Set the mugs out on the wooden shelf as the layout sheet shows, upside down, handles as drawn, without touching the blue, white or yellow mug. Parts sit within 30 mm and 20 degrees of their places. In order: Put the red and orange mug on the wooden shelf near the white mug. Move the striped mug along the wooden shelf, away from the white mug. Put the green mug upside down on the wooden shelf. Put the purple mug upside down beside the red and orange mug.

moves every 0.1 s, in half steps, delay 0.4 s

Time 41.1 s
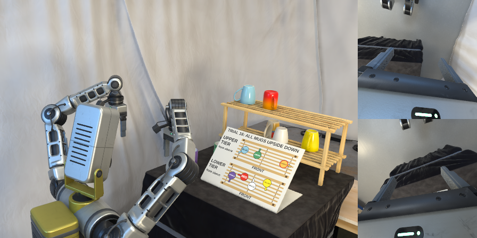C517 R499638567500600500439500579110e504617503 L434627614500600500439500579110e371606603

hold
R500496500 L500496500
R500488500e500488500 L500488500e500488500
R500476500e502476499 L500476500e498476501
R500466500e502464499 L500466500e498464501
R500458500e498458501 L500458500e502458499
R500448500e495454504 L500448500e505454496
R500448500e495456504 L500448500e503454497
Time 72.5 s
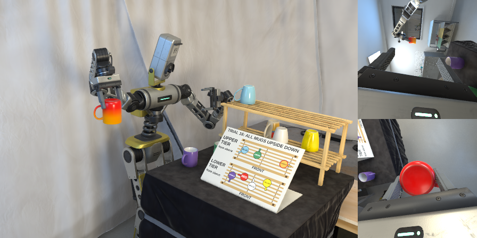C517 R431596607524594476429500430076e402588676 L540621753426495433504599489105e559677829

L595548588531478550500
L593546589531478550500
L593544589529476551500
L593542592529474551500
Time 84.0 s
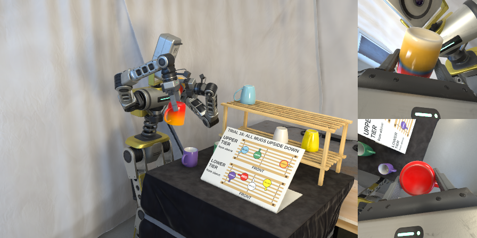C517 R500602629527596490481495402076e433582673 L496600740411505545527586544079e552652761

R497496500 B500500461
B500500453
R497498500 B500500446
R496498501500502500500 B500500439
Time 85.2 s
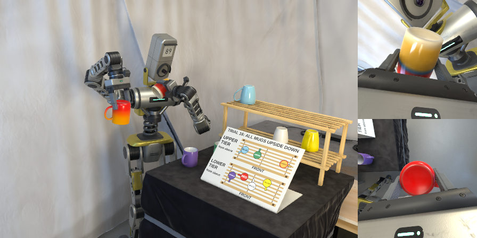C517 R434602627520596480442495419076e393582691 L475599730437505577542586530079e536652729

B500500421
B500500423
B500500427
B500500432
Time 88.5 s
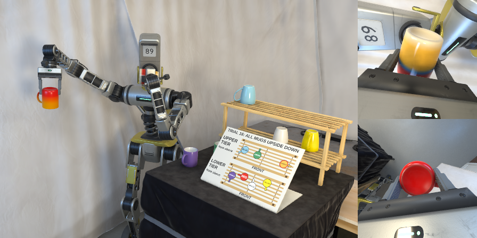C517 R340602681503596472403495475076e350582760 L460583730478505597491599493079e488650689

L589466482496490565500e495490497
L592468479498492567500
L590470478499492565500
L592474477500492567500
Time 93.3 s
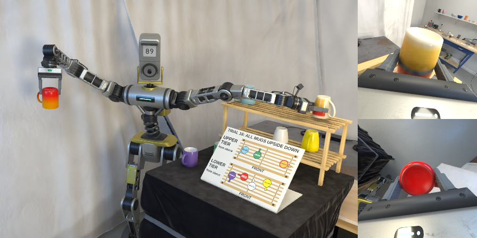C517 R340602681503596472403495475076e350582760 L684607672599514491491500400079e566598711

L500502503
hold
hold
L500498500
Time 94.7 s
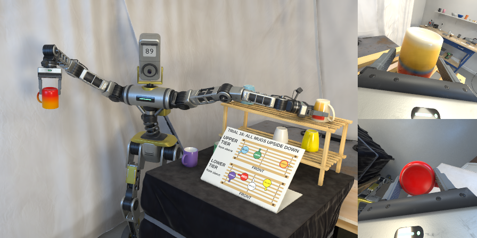C517 R340602681503596472403495475076e350582760 L684612672599514491491500400100e565600709

R514512501505518496500 L482496500
R524520501505532493500 L466494499
R534528501508544491500 L447490502502500499500
R540532501510552490500 L429484504505498496503
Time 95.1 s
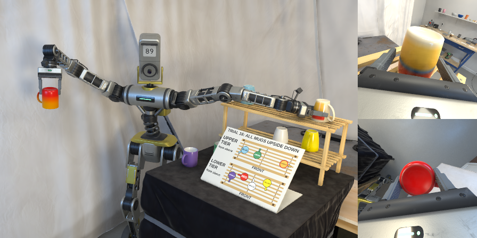C517 R340602681503596472403495475076e350582760 L684612673599514491491500400100e565599709

R542536501510554490500 L413476504510492490500
R544536503510556490500 L402466500518486480500
R544536503508558491500 L390454495527480470500
R545538502509558492500e509490495 L382446491535472461500e384548453
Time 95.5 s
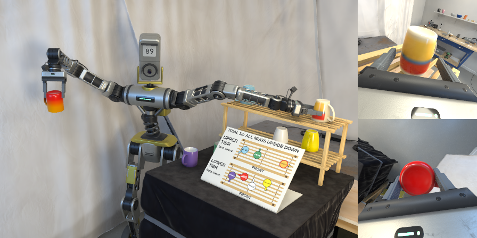C517 R346607681501597476400501502076e349582761 L675610673599513491491501400100e555594702

R544536503509558492500 L377444489538468458500e396552464
R545536502508560494500 L377448489540466457500e407548478
R545536502509560495500 L376450490540466457500
R547536503509560495500 L375454489539464456500
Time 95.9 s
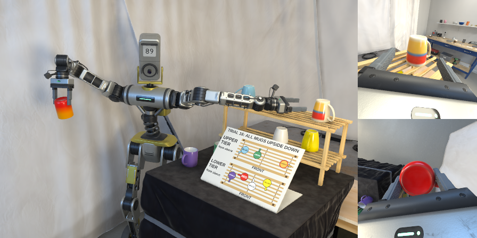C517 R355616681499598482410507543076e349582760 L652602672600496503504517401103e530599686

R545538505507560496500 L376458488537464454500
R544538503507560499500 L375464486537464454500
R545538502507562499500 L373466487536462452500
R548538502506562501500e517504473 L373470487533462452500
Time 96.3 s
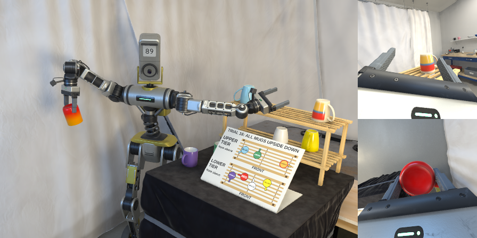C517 R365624682497599490438506578076e352580758 L625590670590461520535537414103e509609681

R547538503507562502500 L372474486530462452500
R545536502507562502500 L369478485529462450500
R544536503505560503500 L369484485529462450500
R541532503505554503500e520506474 L368490484528462449500
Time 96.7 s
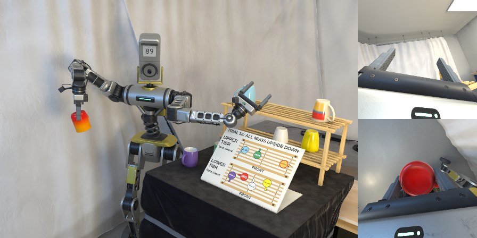C517 R375633682495600497479502598076e356579753 L598582668564428525568539438103e497621681

R531524503504542502500e509512477 L366494485524462447500
R518516500501526502500e506508485 L365498484521464444500
R508506501501512502500 L365504486518464444500
L366510488513462443500
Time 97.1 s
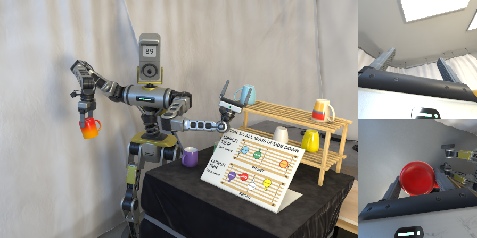C517 R383641682493600503519498598076e361579747 L574578665533408521590524463103e490634684

L363516488510462443500
L363522491507464442500
L366526494503464441500e494552528
L367530495499464439500e509566534
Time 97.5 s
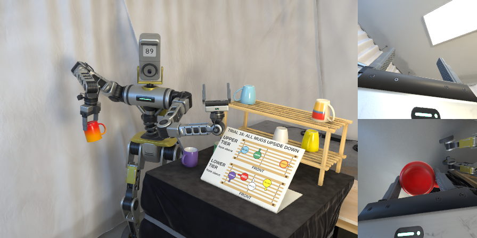C517 R388645682492599507540497592076e363581744 L541578662485401507599484493103e486645688

L368538497495464440500e513568538
L371542500490466441500e519568539
L372546504487466440500e515556537
L375550509483466441500e513548538
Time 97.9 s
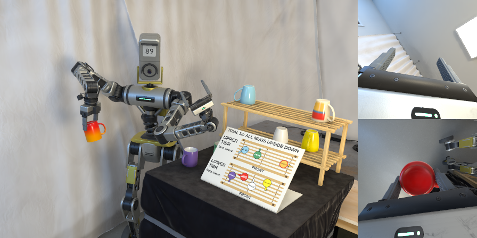C517 R388645682492599507540497592076e363581744 L512583661446416493582445516103e483655693

L379552513479468442500e516546539
L382556517477470444500
L386560518474470443500e521540535
L388562521472472443500e528538534
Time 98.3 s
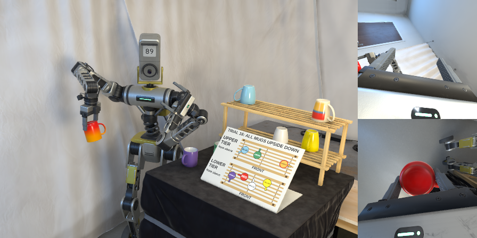C517 R388645682492599507540497592076e363581744 L484591661419445481545419538103e485669702

L392566526469474443500e521532535
L396566531466474445500e530528527
L400566535464476447500e541524515
L404568537464478447500e544512503
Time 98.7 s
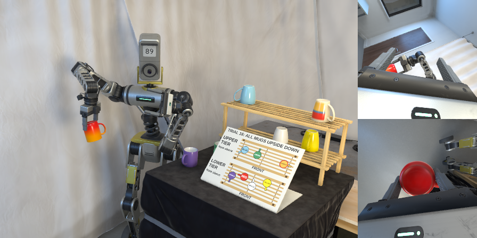C517 R388645682492599507540497592076e363581744 L458603666408477468501418558103e488678710

L411568539464480449500e540498488
L413570542464482449500e519494485
L416572546464482449500e488492492
L417572550464484449500e466492499
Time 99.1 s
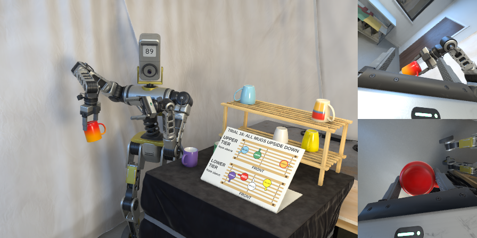C517 R388645682492599507540497592076e363581744 L436617673411502454461443572103e494685716

L419572553464486449500e455492505
L428564551466488455500
L445550543474490465500
L464534529483494476500
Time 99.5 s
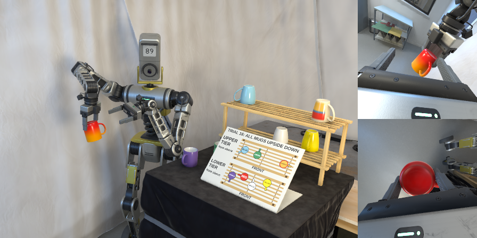C517 R388645682492599507540497592076e363580744 L417632683423518439436482575103e497684715

L483516514493498488500
hold
hold
L492502491
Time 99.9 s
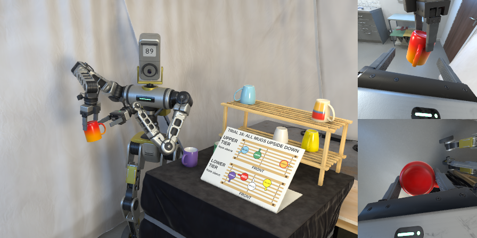C517 R388645682492599507540497592076e363581744 L404643693434524428430516570103e488682716

L484508480
L475512469
L469512466
L468512464
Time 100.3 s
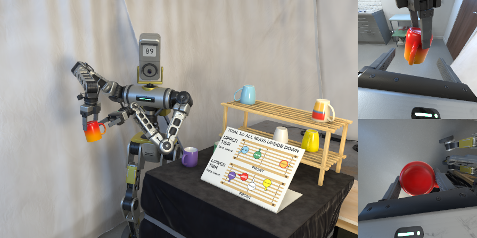C517 R388645682492599507540497592076e363581744 L402645694436525427430522568103e486681716

L469512466
L473510467e490494498
L477508472
L482506481
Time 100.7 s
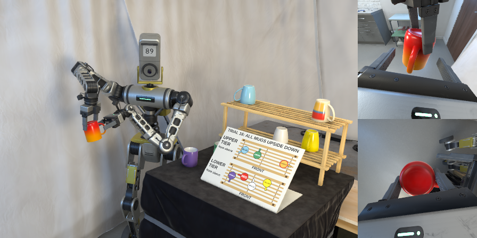C517 R388645682492599507540497592076e363581744 L396648688436525427430522568103e485680715

L488504489
L495502494
hold
hold
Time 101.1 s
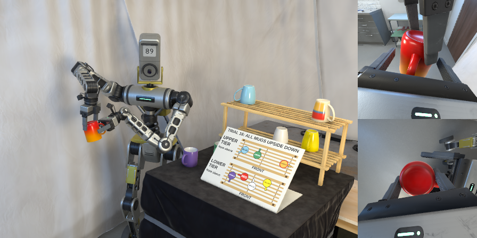C517 R388645682492599507540497592076e363581744 L390650681436525427430522568103e483679713

L501500502500500500460
L501500502500500500460
L500500500500500500462
hold
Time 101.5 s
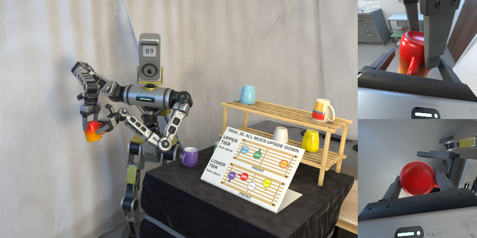C517 R388645682492599507540497592076e363581744 L389650680436525427430522568103e483678713

hold
hold
R503500500500500500524
R503498500
hold
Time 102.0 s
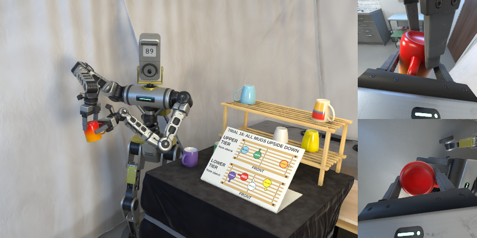C517 R388645682492599507540497592076e363581744 L389650680436525427430522568076e483678713

hold
R498500501
R500498500
R500492500
R500482500
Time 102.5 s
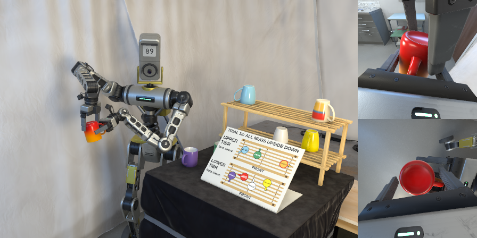C517 R388644682492599507540497592100e363580744 L389650680436525427430522568076e483678713

R500468497
R503452495
R501436492497494500500 L507492496501496502500
R495424484493488498500 L515480490504490507500
R491428479490486498500 L530462480509480514500e490488490
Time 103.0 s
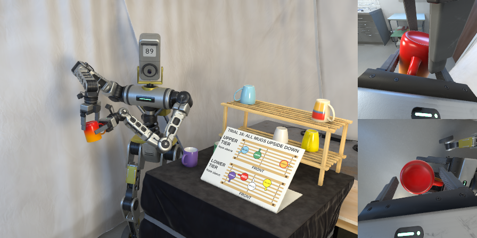C517 R388643682492599507540497592100e364580744 L389650680436525427430522568076e483678713

R489442478492484499500 L553442467512468521500e486478480
R490464482494486499500 L574426460516464526500
R495484491 L585420462521468529500
L582418464527474530500
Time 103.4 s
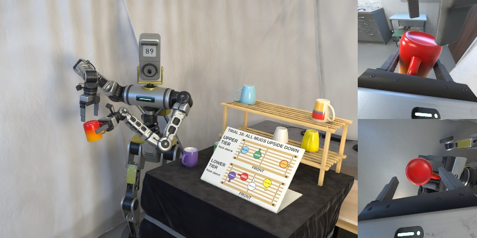C517 R388630680492600504536499593100e366577745 L391648679438525425428519566076e482678713

R500500503498500501500 L570416466531482529500e477454469
L552424468527492524500e484444459
R500500500 L535438474521496516500e494446458
L519460482515498509500e497460468
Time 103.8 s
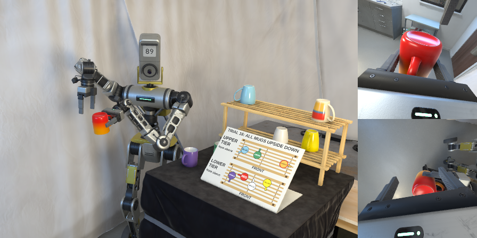C517 R386621677493600499527502596100e367576745 L405634671453525416413497548076e479674710

L506482492505500503500
hold
hold
hold
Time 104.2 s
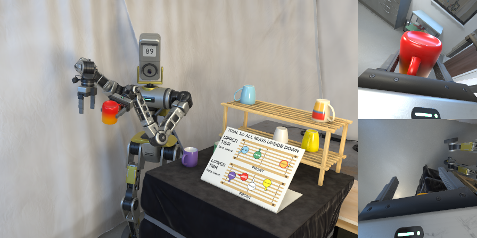C517 R386621677493600499527503596100e367575745 L417619664454535418411473538076e475663703

B500500502
B500500507
R500500500 B500500515
B500500523
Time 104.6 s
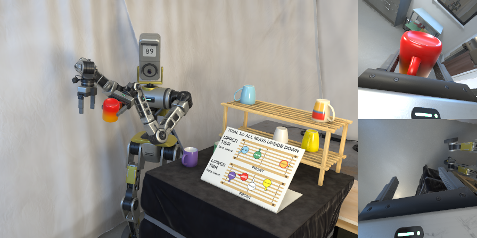C517 R386621677493600499527503596100e367575745 L417617663454536419412471537076e475661701

L503498500 B500500530
R502500499 B500500537
L503498500 B500500545
B500500552
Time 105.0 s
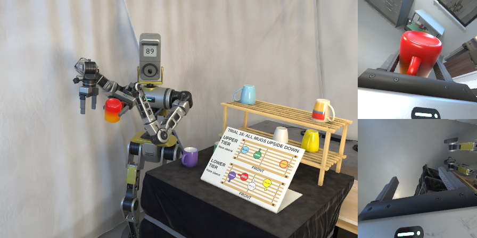C517 R388621675493600499525503597100e368575743 L420617662456536418411471535076e477661701

B500500558
B500500563
R501500502 B500500568
B500500572
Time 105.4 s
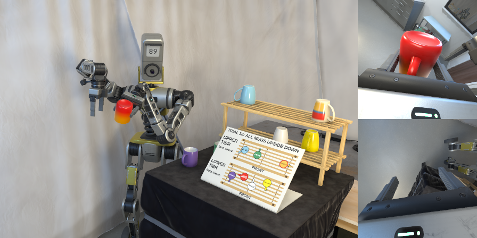C517 R403621666493600498512503599100e373576733 L436617658467536413407471524076e486661703

L503498500 B500500576
B500500579
B500500581
B500500582
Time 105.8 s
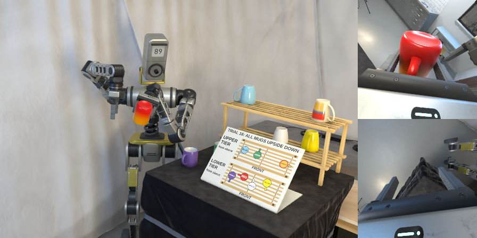C517 R427621657493600496493503600100e384576717 L461617655484536408404471505076e501661709

B500500583
B500500584
R503498500 L498498501500498500500 B500500584
B500500582
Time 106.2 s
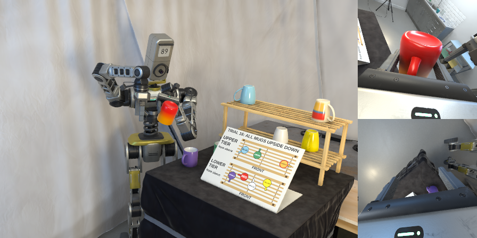C517 R458621653494600495469503595100e402576701 L492617659506536407406471482076e517661721

R500500500 B500500579
B500500576
B500500573
R498500501 B500500568
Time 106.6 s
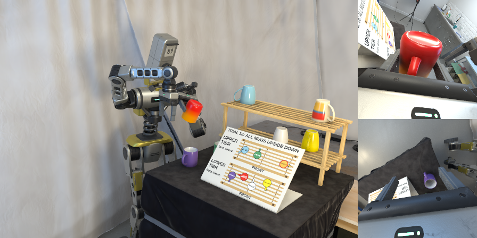C517 R492621656496600494446503584100e425576689 L522617671530536412414471459076e531661737

B500500563
B500500558
B500500552
B500500546
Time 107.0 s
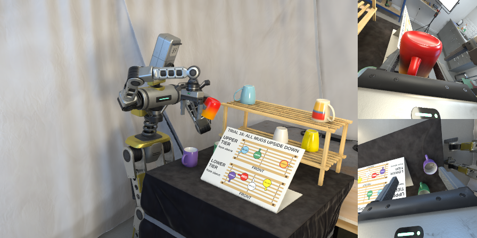C517 R520621666497600493429503570100e448576683 L546616687549536421425471440076e540661754

R497500500 L499500498 B500500539
B500500531
B500500523
R499500498 L497498500 B500500516
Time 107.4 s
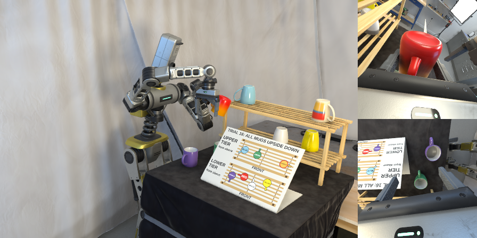C517 R538621677499600493418503557100e466576682 L561616703562536430437471428076e544661768

R497500497 B500500508
L499498498499502498500
L499498498
L500498500500500500500
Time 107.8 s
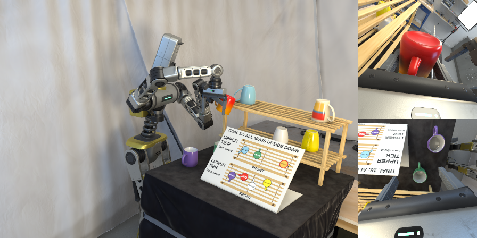C517 R547621684499600492414503550100e476575683 L568617711567536436443471423076e545661776

hold
hold
L496504501
L479526499499508496500
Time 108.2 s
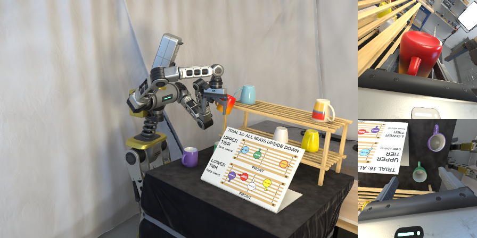C517 R548621685499600493413503549100e477576683 L568617712568536436443471423076e545661778

L459556500499516493500
L442582501498524491500
L434598505497530490500e470588587
L435606512494534489500e466590613
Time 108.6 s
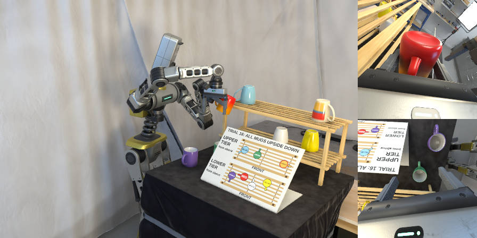C517 R548621685499600493413503549100e477576683 L568617712568536436443471423076e545661778

L437606521492536491500
L443600528491536492500
L454592535489534493500
L465580539488532495500
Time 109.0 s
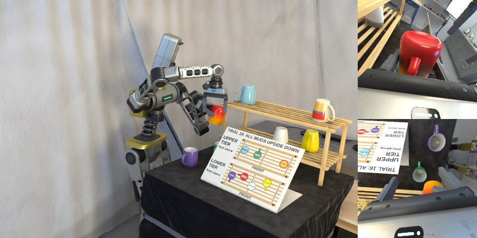C517 R548621685499600493413503549100e477576683 L555636713556530423427474437076e541676791

L471568544486532496500
L481558549485530497500
L488548551483528498500
L493540555483526498500
